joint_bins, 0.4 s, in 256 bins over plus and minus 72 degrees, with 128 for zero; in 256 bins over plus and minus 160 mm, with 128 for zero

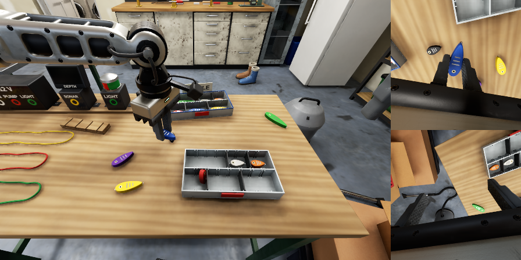R joints 131 67 -96 117 -60 110 -121, 321 -279 1088, 0 0 -100, 8 100 0, 110. L joints 106 37 -103 110 -79 83 -39, 404 121 928, 0 1 -100, -94 34 0, 23. Torso joints 348. Base. Head 6 45. Camera 121 9 1224, 71 8 -70, 11 -99 0

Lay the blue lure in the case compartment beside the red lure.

128 128 128 128 128 128 128 255 129 101 130 130 132 123 180 39 128 128 128 128 128 128
